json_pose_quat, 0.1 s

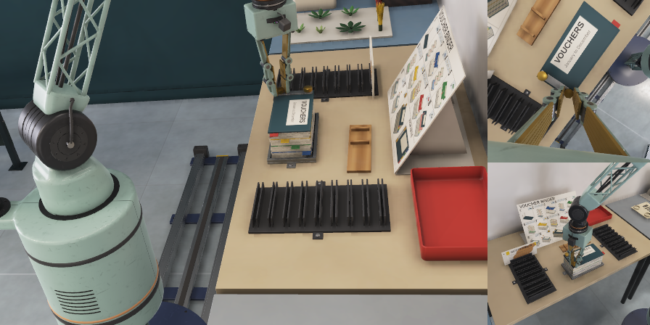R 459 -454 123, 0 0 -100, -45 89 0, 23. Camera -1107 -678 942, 81 19 -56, 13 -98 -13
{"arm": {"position": [0.459, -0.454, 0.123], "rotation": [0.002, 0.232, -0.973, 0.000], "gripper": 0.023}}

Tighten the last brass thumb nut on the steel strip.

{"arm": {"position": [0.459, -0.454, 0.124], "rotation": [0.002, 0.046, -0.999, 0.000], "gripper": 0.000}}
